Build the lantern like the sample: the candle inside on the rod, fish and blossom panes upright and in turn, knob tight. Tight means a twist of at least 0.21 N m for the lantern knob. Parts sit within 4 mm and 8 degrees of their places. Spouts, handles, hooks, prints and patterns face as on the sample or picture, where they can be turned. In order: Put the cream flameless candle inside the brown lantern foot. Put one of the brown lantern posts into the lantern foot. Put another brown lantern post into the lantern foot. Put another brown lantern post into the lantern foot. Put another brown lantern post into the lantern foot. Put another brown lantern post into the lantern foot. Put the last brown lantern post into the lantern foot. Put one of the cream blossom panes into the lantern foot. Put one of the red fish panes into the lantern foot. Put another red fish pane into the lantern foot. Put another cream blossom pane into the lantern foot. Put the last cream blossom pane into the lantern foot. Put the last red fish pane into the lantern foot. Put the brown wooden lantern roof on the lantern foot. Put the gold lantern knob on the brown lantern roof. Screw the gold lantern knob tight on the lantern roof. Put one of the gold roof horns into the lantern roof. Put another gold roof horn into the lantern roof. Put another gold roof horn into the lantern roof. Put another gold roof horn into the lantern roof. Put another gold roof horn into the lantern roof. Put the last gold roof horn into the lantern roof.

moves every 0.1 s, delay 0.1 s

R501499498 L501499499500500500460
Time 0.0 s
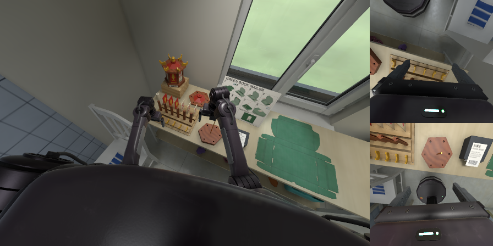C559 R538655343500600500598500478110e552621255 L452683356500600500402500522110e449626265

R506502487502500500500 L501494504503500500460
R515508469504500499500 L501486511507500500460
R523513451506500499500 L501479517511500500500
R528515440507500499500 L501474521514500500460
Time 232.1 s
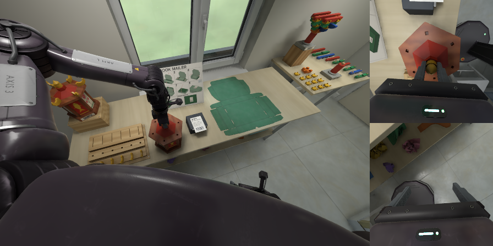C559 R575678263507594533597500478110e551594163 L475647335500600500523500403027e415540316

L499502499500521500500
L499502499500519500500
L499502499500512500500
hold
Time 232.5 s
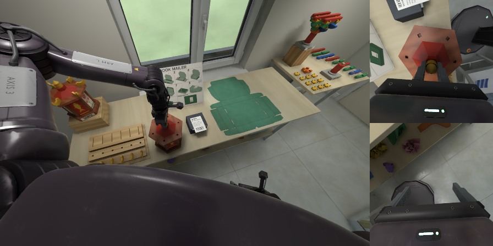C559 R575678264507594533597500478110e551595164 L475648336500600500494500400028e414541317

hold
L500500499500500500500
hold
hold
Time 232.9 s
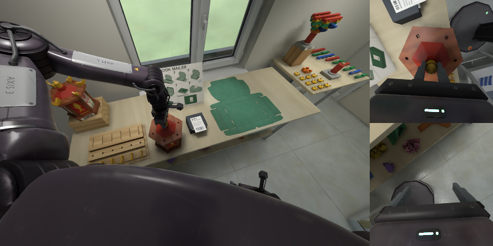C559 R575678264507594533597500478110e551595164 L475648335500600500491500400028e414541317

hold
L500500499500500500516
hold
hold
hold
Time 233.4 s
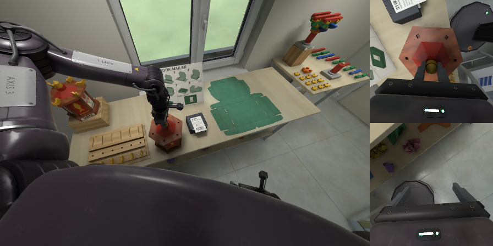C559 R575678263507594533597500478110e551595163 L475648335500600500491500400028e414541316

hold
hold
L500499499
hold
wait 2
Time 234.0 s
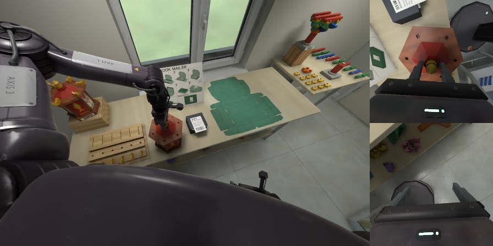C559 R575678263507594533597500478110e551594163 L475648335500600500491500400044e415541316

R500497499e500498501 L500496500e500497500
R500490499e500491501 L500489500e500490500
R500482499e500484501 L500482499e500483500
R500477499e500480500 L500477498e500479500
R500474499e500479500 L500474499e499477499
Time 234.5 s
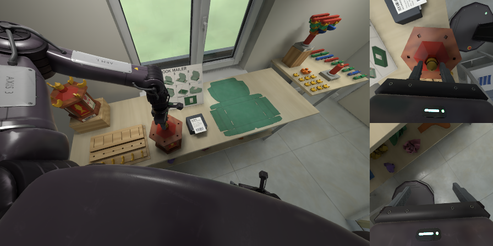C559 R575677263507594533597500478110e551594163 L475647335500600500491500400044e414540316

R500477499e500480500 L500476499e500478500
R500479500e500481501 L500479499e501480500
R500479500e500481501 L500479499e501480501
R500479499e500480501 L500479499e501479500
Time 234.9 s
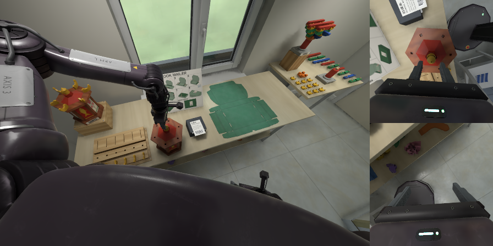C559 R575676263507594533597500477110e551593163 L475646335500600500491500400044e414539316

R500479499e500480500 L500479499e501479500
R500482499e501481501 L500481499e501481501
R500487499e502483502 L500486499e502484502
R500494499
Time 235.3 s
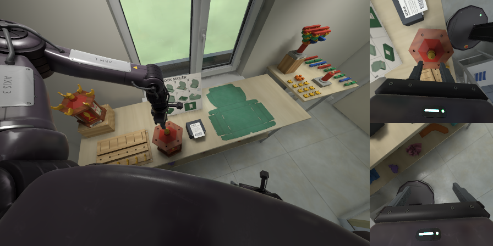C559 R575676263507594533597500477110e551594163 L475646335500600500491500400044e414540316

L500499499
hold
hold
hold
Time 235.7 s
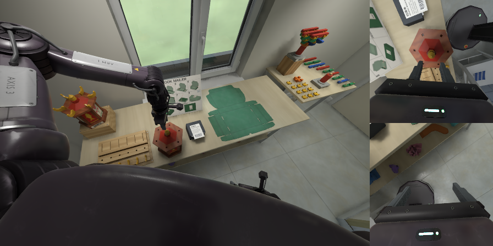C559 R575678263507594533597500478110e551595163 L475648335500600500491500400044e414541316

L500493498
L499489498500498500500
L496493496500493500500
L491501494500488500500
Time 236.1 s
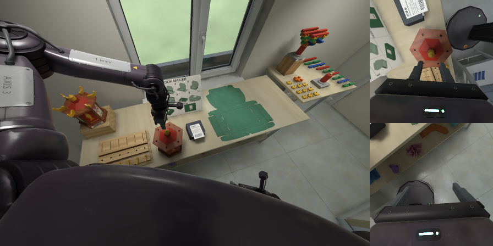C559 R575678263507594533597500478110e551594163 L475646335500600500491500400044e414540316

L485509491500481500500
L481516488500475500500
L479520486500471500500e478521489
L478521486500469500500
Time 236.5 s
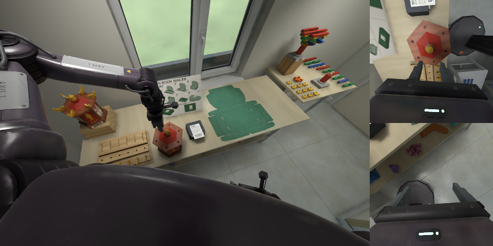C559 R575678263507594533597500478110e551594163 L469649332500600500520500402044e408543313

L477523485500469500500
L478524486500470500500
L479524486500469500500
L479523486501469501500
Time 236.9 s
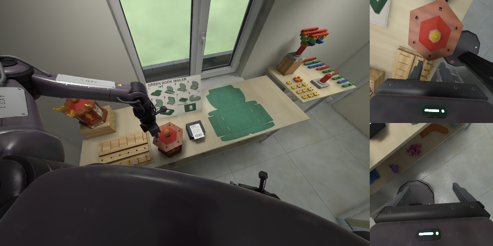C559 R575678263507594533597500478110e552595163 L461658327500600500557500418044e399552307

L479524485501469500500
L478525485500470500500e484517482
L477527486500470500500e486515483
L478529486500469500500
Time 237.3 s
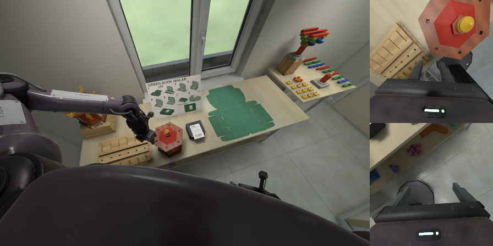C559 R575678263507594533597500478110e552595163 L450671320500600500591500459044e392558300

L478533486500469500500
L479537486500470500500
L481543487500473500500
L484546489501477500500
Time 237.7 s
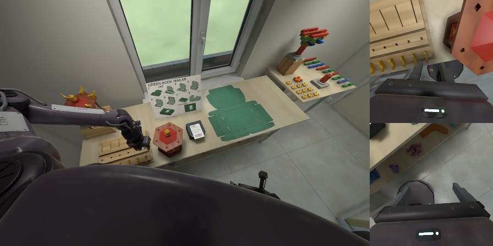C559 R575678263507594533597500478110e552595164 L441684315500600500600500499044e389564295

L490542493501485500500
L496535496500492500500
L500526498e509519503
L500520499
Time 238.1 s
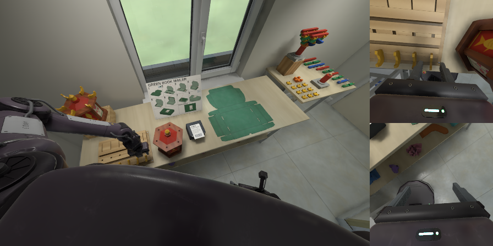C559 R576678264507594533597500478110e552595164 L435705311500600500595500530044e393574297

L500519499
L501518500
L501517499
L501515499
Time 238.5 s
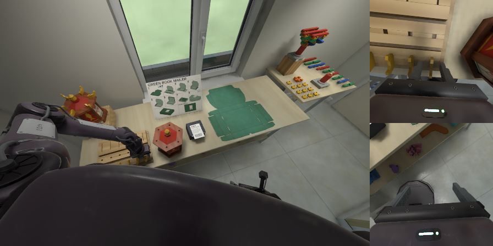C559 R575677264507594533597500478110e552595163 L435714311500600500595500530044e397580298

L500508499
L500502499
hold
hold
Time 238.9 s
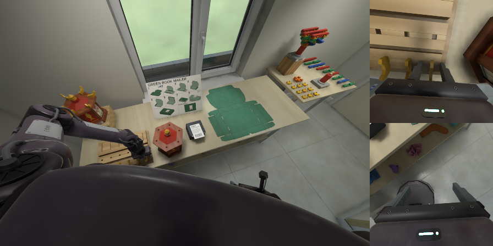C559 R575677263507594533597500478110e552595163 L435718311500600500595500530044e399583299

L500499499501500500460
L500499499501500500460
L500499499500500500460
hold
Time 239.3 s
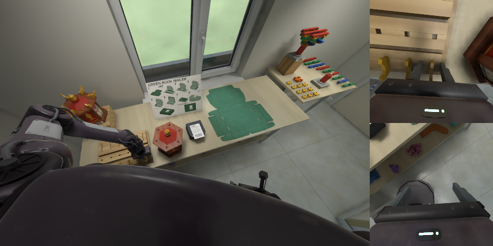C559 R575677263507594533597500478110e552595163 L435718311500600500595500530042e399583298

L501499500500500500466
hold
hold
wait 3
L500489499
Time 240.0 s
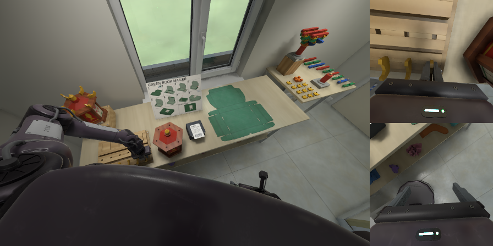C559 R575677263507594533597500478110e552595163 L435718311500600500595500530007e399583299

L501476499
L501463499500499501500
L504452498500498500500
L511445496500494500500e482473489
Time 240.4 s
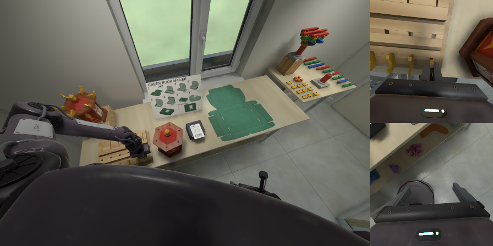C559 R575677263507594533597500478110e552595163 L435708311500600500595500530007e394577296

L519443495500489500500e487475492
L529449494499483500500
L538458495499478500500
L544469497499473501500
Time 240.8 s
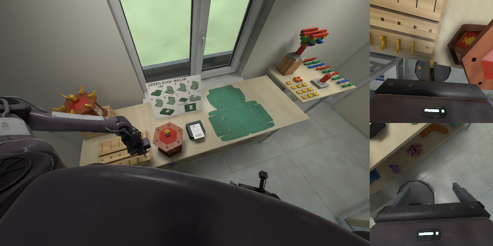C559 R576678264507594533597500478110e552595164 L443685310501600500589499545007e388567293

L547478500500470501500
L546487505500469500500
L544492510500468500500
L541494515500468500500e535510526
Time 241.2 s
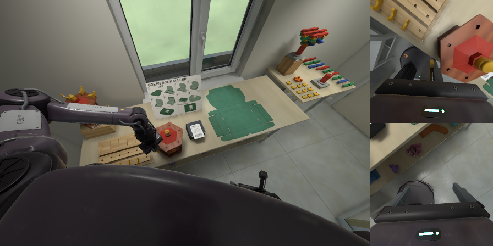C559 R575678264507594533597500478110e552595164 L462675310500600500562500578007e397570303

L537494519500468500500e533507522
L534494525500468500500e531507518
L532495529500468500500e530507515
L529496535500468500500e529506513
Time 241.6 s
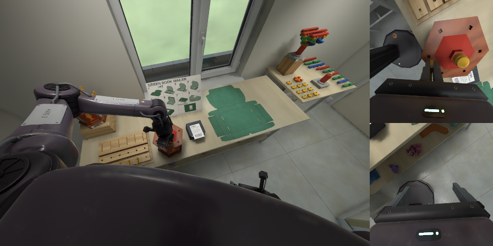C559 R575678263507594533597500478110e551595163 L477673318500600500524500597007e412574312

L525497539500469500500e529504512
L520498539501472500500
L516500537501476500500
L510503527501483500500
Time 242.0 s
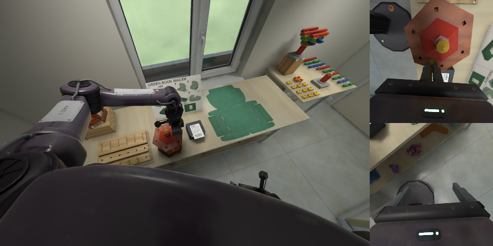C559 R575677263507594533597500478110e551594163 L490671336500600500472500596007e424576317

L505506516500490500500
L502510506500496499500
L500513501
L499509499501500500500
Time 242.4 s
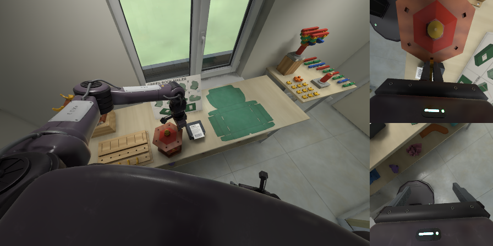C559 R575677263507594533597500478110e551594163 L493674344500600499455501589007e430578318

hold
hold
hold
hold
hold
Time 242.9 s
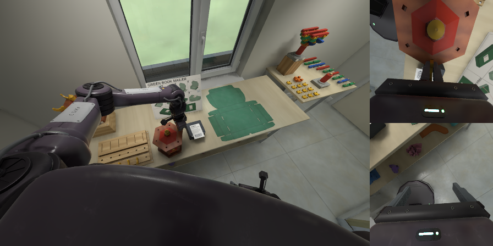C559 R575677263507594533597500478110e551594163 L493677344500600500455500589007e431579318

hold
hold
L499500499
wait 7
L501500500500499500500
L501501500
L500502500
L500503499
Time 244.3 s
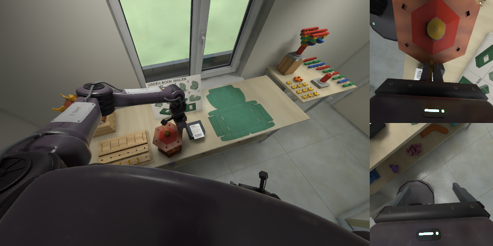C559 R575677263507594533597500478110e551594163 L493677345500600500454500589007e431579318

L500503499
L499504499
L499504499
L500505499
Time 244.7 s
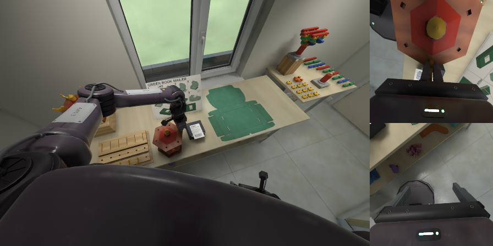C559 R575677263507594533597500478110e551594163 L493679345500600500454500589007e431580318

L500506499
L499506499
L500506499
L500507499
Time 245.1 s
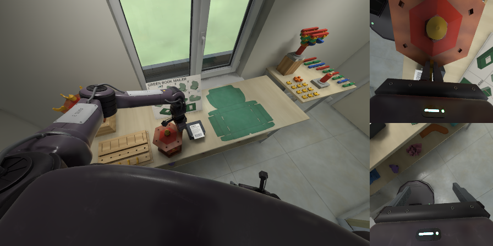C559 R575678263507594533597500478110e551594163 L493681345500600500454500589007e432581318

L500507499
L500508499
L500500499
hold
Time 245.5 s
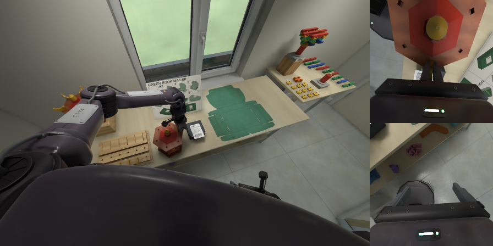C559 R575678264507594533597500478110e551595164 L493681346500600500454500589007e433582319

hold
hold
hold
hold
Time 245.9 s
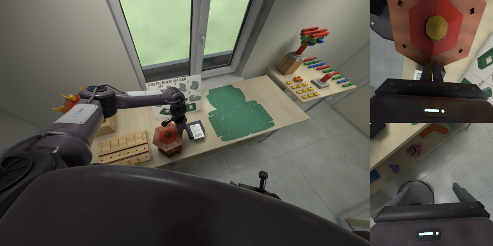C559 R575677263507594533597500478110e551594163 L493681345500600500454500589007e432581318

L500500499500500500519
hold
hold
hold
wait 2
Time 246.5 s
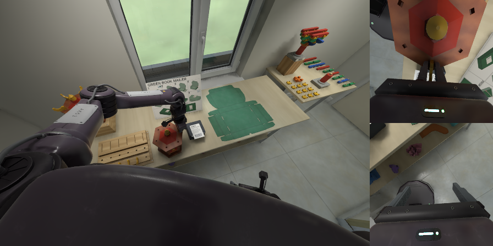C559 R575677263507594533597500478110e551594163 L493681345500600500454500589017e432581318

hold
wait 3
L499488499
L499476499
L499464499501501500500
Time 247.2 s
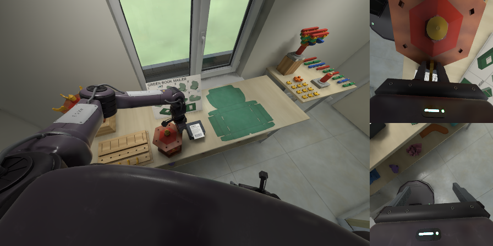C559 R575677263507594533597500478110e551594163 L493680344500600500454500589026e431581318

L497457498500502500500e491472507
L490459495500506500500e487463507
L484468491500511500500e482463503
L475479485499517500500e478470498
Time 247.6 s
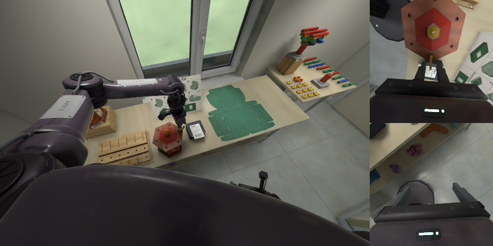C559 R575678263507594533597500478110e551594163 L491663344500600501459499591026e426570320

L468488482499522500500
L461498479500526500500
L457506477500528500500
L457512477500529500500
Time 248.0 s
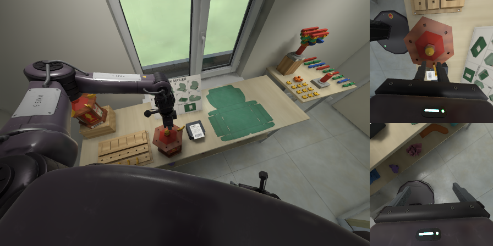C559 R575678263507594533597500478110e551594163 L478657337500600500489500599026e413561316

L457516477500530500500
L457519476500531501500
L457520476500530501500
L457521476500530500500
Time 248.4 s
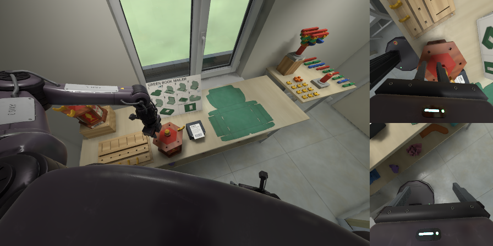C559 R575677263507594533597500478110e552594163 L461663328500600500529500596026e398560305

L457523477500530500500
L457525477500531500500
L457528477500531500500
L460534478501528500500
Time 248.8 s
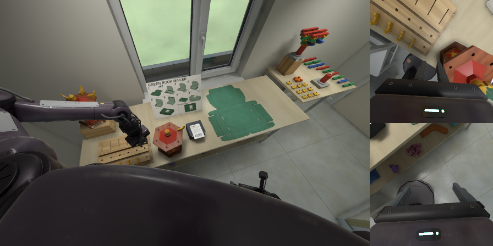C559 R575677263507594533597500478110e552595163 L440675317500600500572500569026e386561292

L464540480500525500500
L472545484500521500500
L480547489501515500500e507519506
L490540493501509500500e509522507
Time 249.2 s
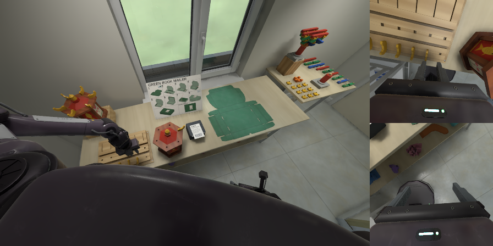C559 R576677264507594533597500478110e552595164 L424692309500600499593500538026e383564287

L497531496e510519509
L500524499e510516509
L501520499
L501518499500500500500
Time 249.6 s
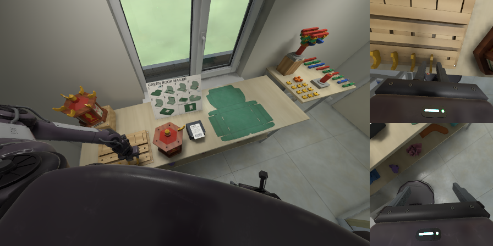C559 R576678264507594533597500478110e552595163 L421706307500600500595500530026e388572290

L500517499
L500516500
L501514499
L502508499
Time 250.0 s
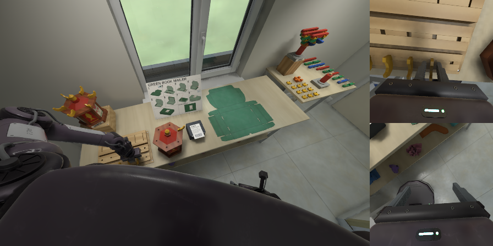C559 R575677264507594533597500478110e552595163 L421716307500600500595500530026e392578293

hold
hold
L500499499
L500499499500500500474
hold
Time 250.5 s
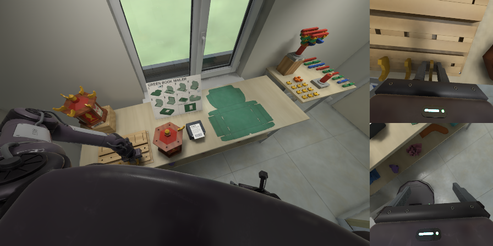C559 R575677264507594533597500478110e552595164 L421718307500600500595500530026e393580293

hold
hold
hold
hold
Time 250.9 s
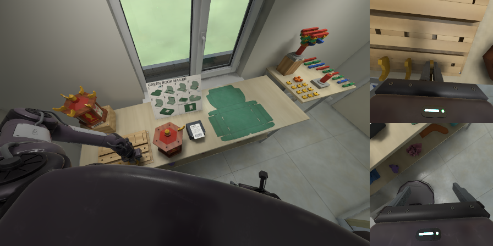C559 R575677264507594533597500478110e552595163 L421718307500600500595500530008e393580293

hold
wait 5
L501490499
L502479499
L502467500
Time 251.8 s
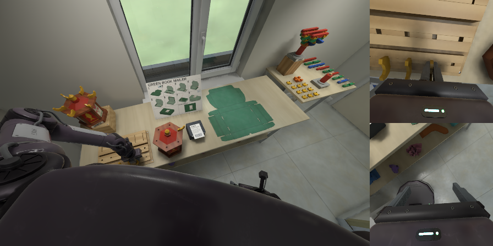C559 R575677263507594533597500478110e552595163 L421717307500600500595500530007e392578293

L503458500500499500500
L510451501500497500500
L517448503500496501500
L527450506500493500500
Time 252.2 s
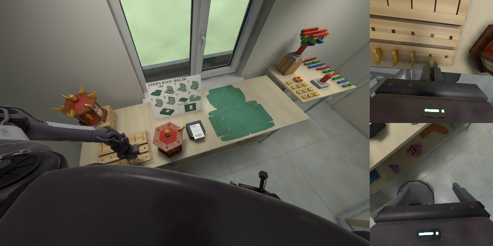C559 R576677264507594533597500478110e552595163 L423699307500600500595500532007e384568286

L536456508499490500500
L544465510499488500500e511498520
L550473512500486500500
L553480512500485501500
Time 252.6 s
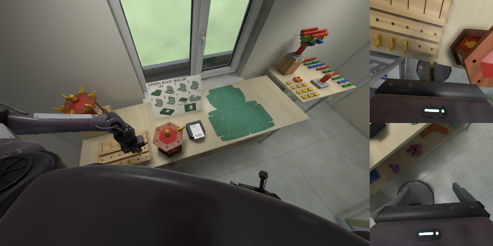C559 R576678264507594533597500478110e552595164 L438680311501600500589499545007e384564288

L556486512499485500500
L557490513499485500500
L557492512500484500500e544512537
L557494512500484500500e546510533
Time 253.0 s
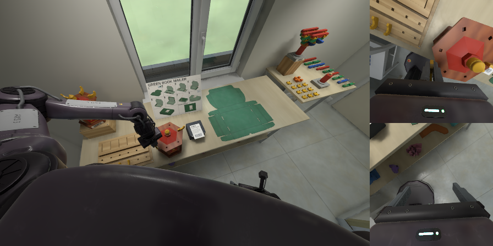C559 R575678263507594533597500478110e552595163 L461674317500600499577500564007e398569304

L555495512500484500500e547511527
L549498511501486500500e543510521
L540501508501489500500
L526503505500493499500
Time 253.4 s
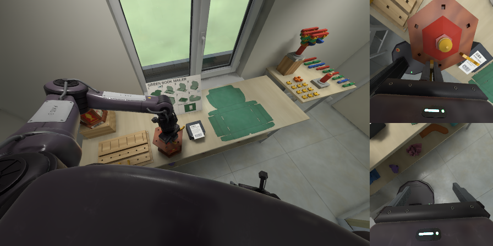C559 R575678263507594533597500478110e551594163 L485672322500600500560500580007e418573316

L512507502500496499500
L504511501
L500513499
L499508499
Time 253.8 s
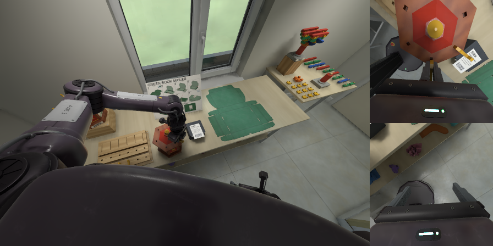C559 R575677263507594533597500478110e551594163 L492675324500600500554500584007e425576318

L500502499500500500500
hold
hold
hold
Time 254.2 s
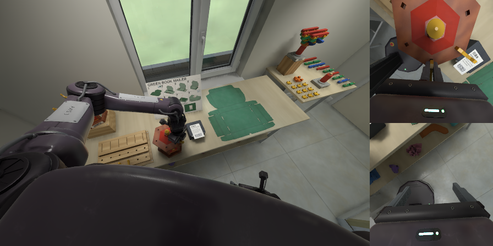C559 R575677263507594533597500478110e551594163 L492677324501600500554500584007e425577317

hold
L499500499
L498500500
hold
hold
L500499499
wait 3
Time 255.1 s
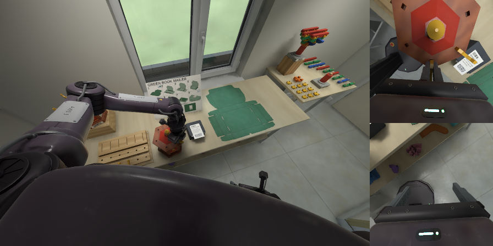C559 R575677263507594533597500478110e551594163 L492677324500600500554500584007e425577317

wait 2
L500500499500499500500
hold
L499501499
L499502499
L499503499
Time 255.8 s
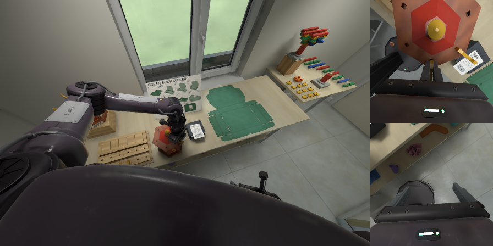C559 R575677263507594533597500478110e551594163 L492678324500600500553500585007e425577317

L500503499
L500504499
L500504499
L500505499
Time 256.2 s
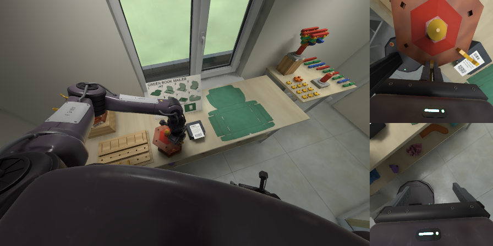C559 R575677263507594533597500478110e551594163 L492679324500600500553500585007e425578317

L500506499
L500506499
L500506499
L500507499
